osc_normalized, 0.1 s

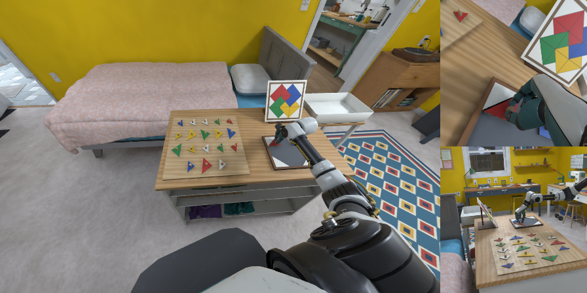R 491 -565 36, 2 9 -100, 92 -39 -2, 1, tips 15 35 125, 16 59 126, 6 43 72, -10 40 64, -21 39 57. Base. Camera 99 -37 636, 59 -27 -76, -39 -92 2

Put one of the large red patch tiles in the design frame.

[0.008, 0.003, -0.012, 0.000, 0.000, 0.000, 1.00, 0.005, -0.010, -0.006, -0.005, 0.008, -0.005, 0.000, 0.000, 0.000, 0.000, 0.000, 0.000, 0.000, 0.000, 0.000, 0.000, 0.000, 0.000]
